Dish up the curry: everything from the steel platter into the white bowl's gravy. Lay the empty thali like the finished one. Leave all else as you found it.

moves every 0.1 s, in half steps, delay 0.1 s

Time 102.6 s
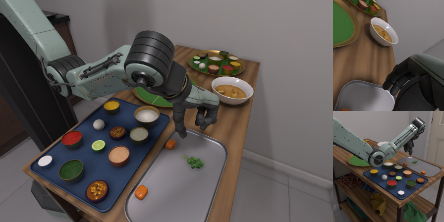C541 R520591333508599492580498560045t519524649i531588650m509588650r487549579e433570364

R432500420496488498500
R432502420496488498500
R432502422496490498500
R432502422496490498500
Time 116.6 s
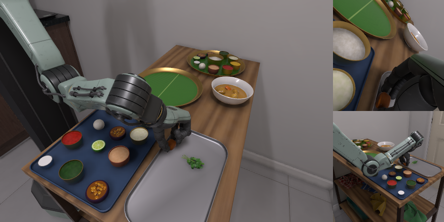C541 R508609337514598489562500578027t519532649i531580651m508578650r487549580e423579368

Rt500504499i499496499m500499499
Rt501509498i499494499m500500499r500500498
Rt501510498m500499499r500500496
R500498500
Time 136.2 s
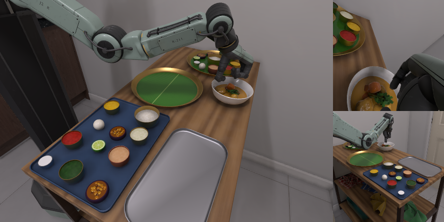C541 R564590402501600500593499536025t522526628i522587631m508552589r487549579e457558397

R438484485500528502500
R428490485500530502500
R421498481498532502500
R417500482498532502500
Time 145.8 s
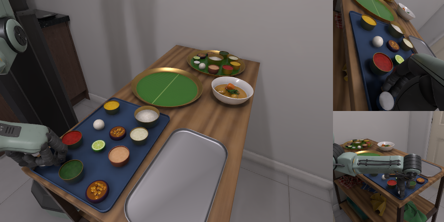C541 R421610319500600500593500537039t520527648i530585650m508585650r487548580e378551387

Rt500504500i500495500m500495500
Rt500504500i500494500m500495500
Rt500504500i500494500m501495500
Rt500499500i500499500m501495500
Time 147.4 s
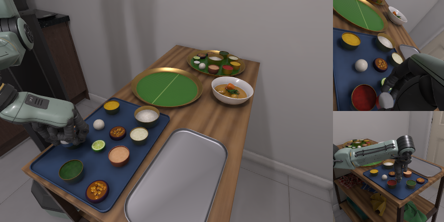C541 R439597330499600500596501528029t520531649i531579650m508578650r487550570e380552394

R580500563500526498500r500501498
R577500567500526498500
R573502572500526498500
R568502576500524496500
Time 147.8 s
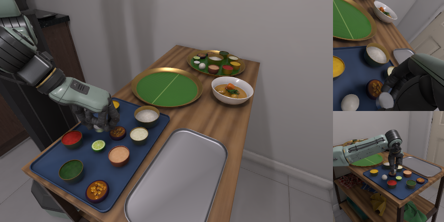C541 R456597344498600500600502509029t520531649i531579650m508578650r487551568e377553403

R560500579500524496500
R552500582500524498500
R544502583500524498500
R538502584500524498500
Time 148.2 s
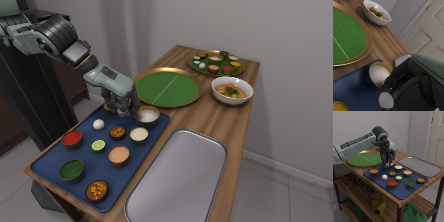C541 R469597362499600500600501491029t520531649i531579650m508578650r487551568e372553410

R530500583502522498500
R522500584502520498500
R518500582500520498500
R514502581500520498500
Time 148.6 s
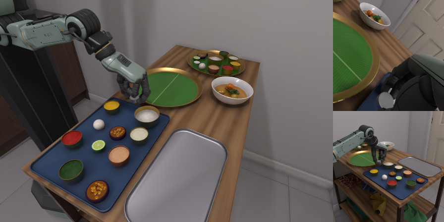C541 R475597381499600499597501474029t520531649i531579650m508578650r487551568e365553411

R512502581502520498500
R508502582502520500500
R506502582502520500500
R504508584502516500500
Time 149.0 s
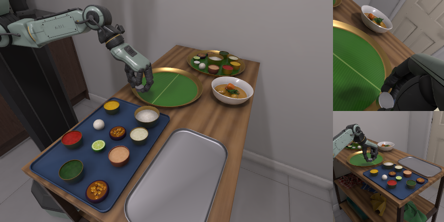C541 R477598399500600499591500459029t520531649i531579650m508578650r487551568e363553408

R502516586502512500500
R502522566
R501524540502502500500
R500516518
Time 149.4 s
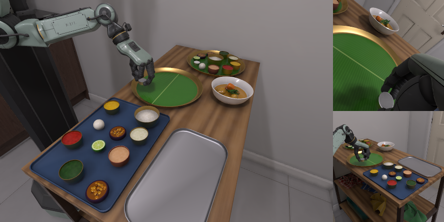C541 R478601415500600499588499452029t520531649i531579650m508578650r487551568e366553406

R500506504
hold
hold
R500514500
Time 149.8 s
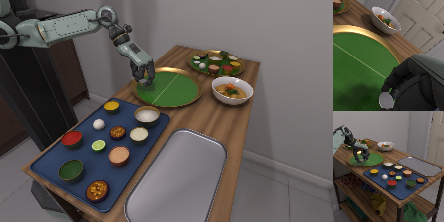C541 R478603416500600500588500452029t520531649i531579650m508578650r487551568e366553406

R500528500500500502500
R498532500
R500526500
R500516500
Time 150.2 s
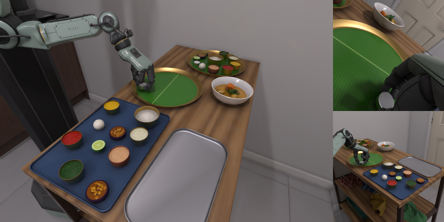C541 R478608416499600500588501452029t520531649i531579650m508578650r487551568e366553406

hold
hold
Rt501506499i499495499m500498500r500501500
Rt500502500i500498500m500499500r500501500
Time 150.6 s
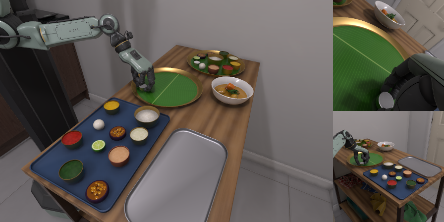C541 R478610416499600500588500452029t520531649i531579650m508578650r487551568e366553406

Rt500499500i500501500m500500499r500499500
Rm500501500r500499500
Rt500499500i500501500
Ri500501500m500502500
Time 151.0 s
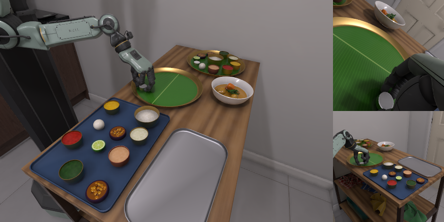C541 R478610416499600500588500452032t520529649i531580651m508579650r487551568e366553406

Rt500497500i500503500m500504500
Rt500496500i500507500m500506500r500499503
Rt500497500i500505500r500499506
Rt500500499r500499506
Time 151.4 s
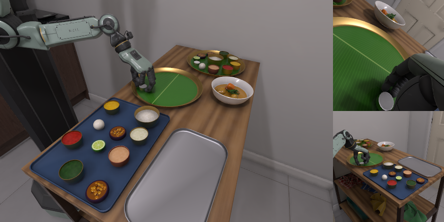C541 R478610416499600500588500452040t519526649i531585651m508585650r487550569e366553406

Rt500501500r500499507
Ri499500499r500499506
hold
Rr500500502
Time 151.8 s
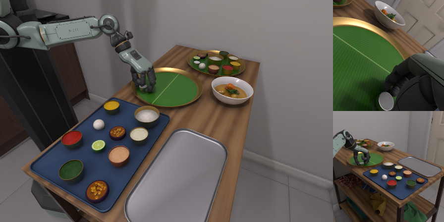C541 R478610416499600500588500452040t520526649i531586650m508586650r487548578e366553406

R500496500r500500501
R500480498
R499462492
R500446470500496500500
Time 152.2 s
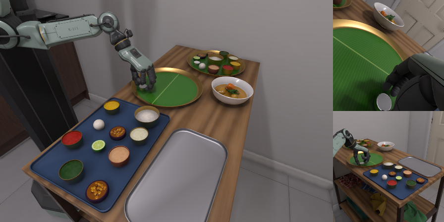C541 R478606416500600500588500452040t520527649i530586650m508586650r487548579e366553406

R502440447500490500500
R502452433500482500500
R500470430500474500500
R495484428500470500500
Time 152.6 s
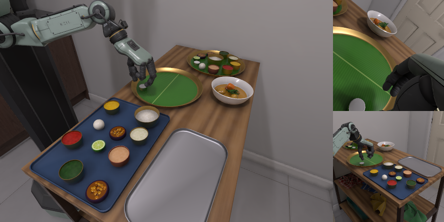C541 R478595404500600500592500462040t520527649i530586650m508586650r487548579e365553407

R493490426498468500500
R489494427498470498500
R481498428498470498500
R473500429498470500500
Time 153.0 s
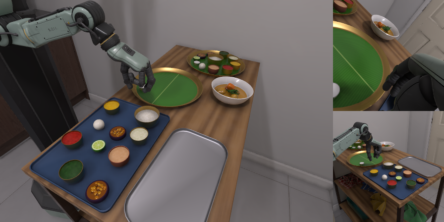C541 R476593388500600500599500485040t520527649i530586650m508586650r487548579e364553410

R468500431498468500500
R462500434498468500500
R454502435500466502500
R448502434500466502500
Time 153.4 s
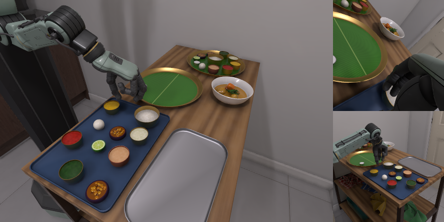C541 R468593373501600500600499509040t520527649i530586650m508586650r487548579e368553412

R442500436498466502500
R439502441498464502500
R435504443498468502500
R435504445498474502500
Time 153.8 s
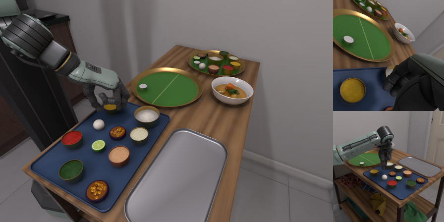C541 R455594359501600500594499535040t520527649i530586650m508586650r487548579e374553409

R447506458500484502500
R462508470500492504500
R480506484
hold
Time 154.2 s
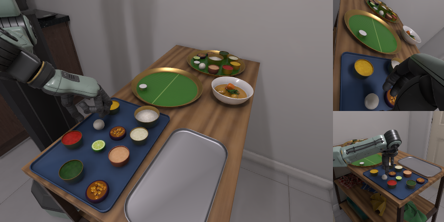C541 R445595351501600500589499545040t520527649i530586650m508586650r487548579e376553405

hold
hold
R507508511t500499500i500501500m500501500
R513518521500502500500t500497500i500502500m500503500
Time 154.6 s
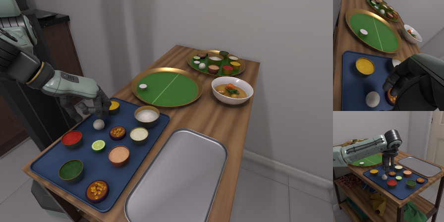C541 R445595351500600500589500545041t520527649i530586650m508586650r487548579e376553404

R513530523
R511540521
R505544511
R500540502
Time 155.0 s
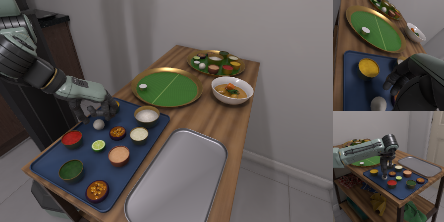C541 R448602355500600500590500544046t519524649i530588650m508589650r487548579e375553407

R500532500
R500524500
R500514500
hold
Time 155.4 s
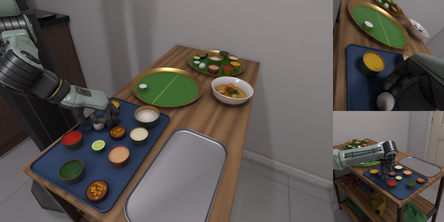C541 R448609355500600500590500544046t519524649i530588650m508589650r487548579e374553408

hold
hold
Rt500505500i500497500m500496500
Rt500507500i500496500m500495500
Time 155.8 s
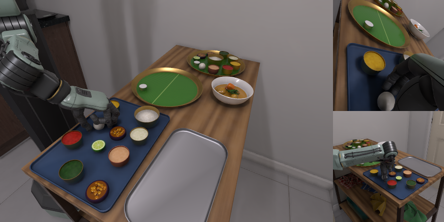C541 R448609355500600500590500544045t519524649i530588650m508589650r487548579e374553408

Ri500496501m500495500
Rt500505500i500496501m500494500
Rt500505500i500495500m500495500
Rt500505500i500493500m500494500
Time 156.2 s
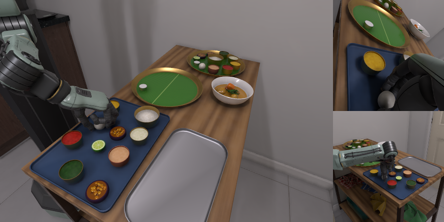C541 R448609355500600500590500544032t520531649i530583651m508582650r487548579e374553408

Rt500500499i500493499m500500499
Rt500504499i500498499m500498499
Rt501509498i500498499m500497499r500500497
Rt501509498i500499499r500500496
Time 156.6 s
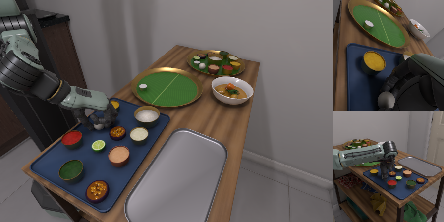C541 R448609355500600500590500544029t519532649i531579650m508580650r487548579e374553408

R500488502t500506499m500498499
R503470506t500504499r500500497
R514458518500502500500t500504499r500501497
R529452539500506500500r500501497
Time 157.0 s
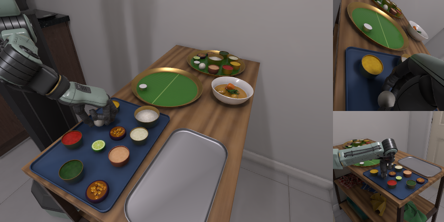C541 R448605356500600500590500544028t520533649i531580650m508580650r487549575e374553408

R541456556500516500500t501505499
R550470566500528500500r500501498
R551484570500532500500t501506499i499497500
R551492568500532498500m500497499r500501498
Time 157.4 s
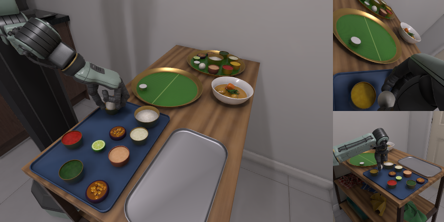C541 R458597369499600499595501530028t520533649i531580650m508580650r487550572e370553412

R550496564502532498500
R546500563502532498500t500506499i500496499
R546502561500530498500r500500499
R546502561500530498500
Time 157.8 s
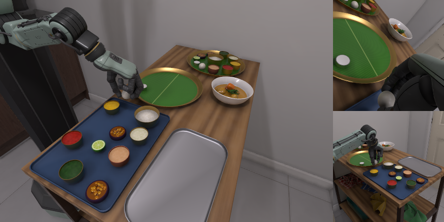C541 R468596383499600500600501506027t520533649i531580650m508579649r487551570e363553414

R546502561500530498500
R548506563500528498500
R550514566502528498500
R543520557502522498500
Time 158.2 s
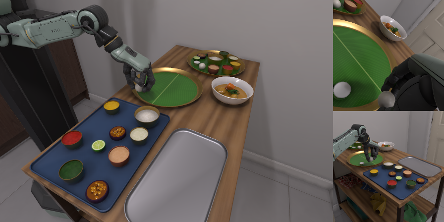C541 R479597397499600499599501484027t520533649i531579650m508579649r487551569e364553410

R527524537
R514520518
hold
hold
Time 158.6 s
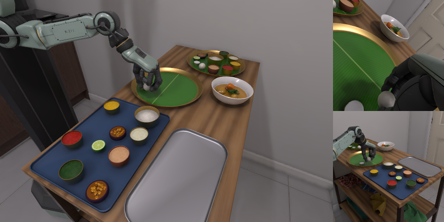C541 R484602404499600499597500477027t520533649i531579650m508579649r487551569e368553408

R498500500
hold
R500510500
R498524500500502500500
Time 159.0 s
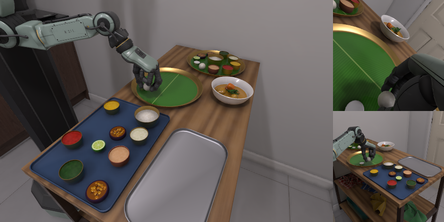C541 R484602404500600500597500477027t520533649i531579650m508579649r487551569e368553408

R498532498
R500530500
R498522500
R498510500
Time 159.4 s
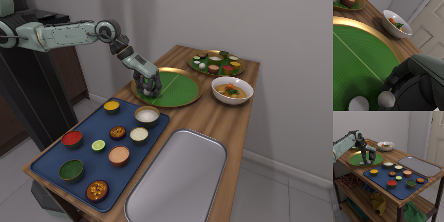C541 R484609404500600500597500476027t520533649i531579650m508579649r487551569e368553408

hold
hold
Rt501505499i499498499
Rt500502500i500499500m500499500
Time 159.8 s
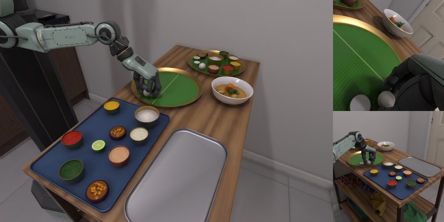C541 R484609404500600500597500476027t520533649i531579650m508579649r487551569e368553408

Rt500499500i500501500m500501500
hold
Rt500499500i500501500m500501500
Rt500499500i500501500m500501500
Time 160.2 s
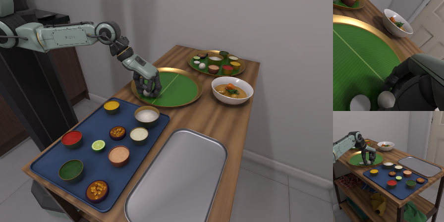C541 R484609404500600500597500476030t520531649i531581650m508580650r487551569e367553408

Rt500497500i500503500m500503500
Rt500494500i500506500m500507500r500499503
Rt500491500i500509500m500510500r500499506
Rt500492500i500508500r500499507
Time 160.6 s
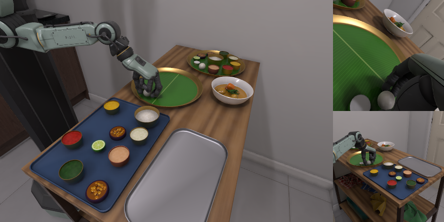C541 R484609404500600500597500476040t520527649i531585650m508586650r487550571e367553408

Rr500499506
Rr500499504
hold
Rr500500501
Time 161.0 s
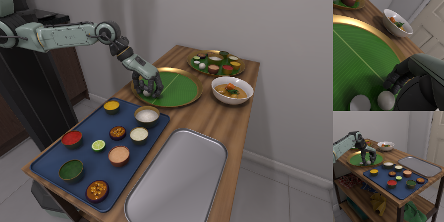C541 R484609404500600500597500476052t519520649i531592650m508592650r487548579e367553408

Rr500500501
hold
R500498500
R500482498
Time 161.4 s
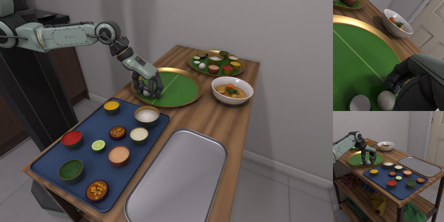C541 R484609404500600500597500476053t519520649i531592650m508592650r487548580e367553408

R499462494
R495448476
R491440455500498500500
R484448431500494500500
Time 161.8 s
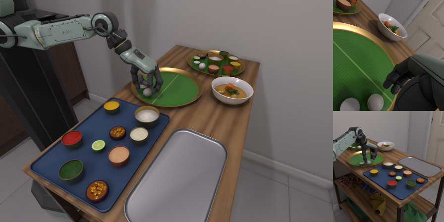C541 R483600401500600500597500476053t520520649i531592650m508592650r487548580e367553408

R482464414500492500500
R480480404500490500500
R480490402500490500500
R480496402498490500500
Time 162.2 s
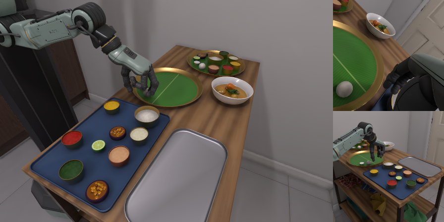C541 R479593381501600501599499483053t520520649i531592650m508592650r487548580e368553410

R480500402498490502500
R480500402498490502500
R480500400498490500500
R480500402498490500500
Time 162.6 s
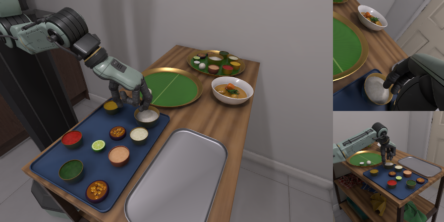C541 R474593360500600500600500491053t520520649i531592650m508592650r487548580e375553408

R480500402500490500500
R480500402500492502500
R480500402498492502500
R481502406498492500500
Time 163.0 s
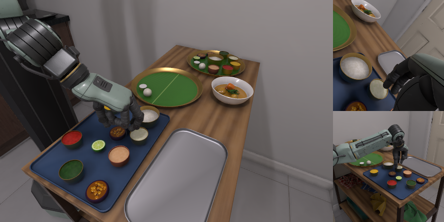C541 R470593338501600501600499498053t520520649i531592650m508592650r487548580e383552398

R482504416498494500500
R486506435
R491506459
R496504480
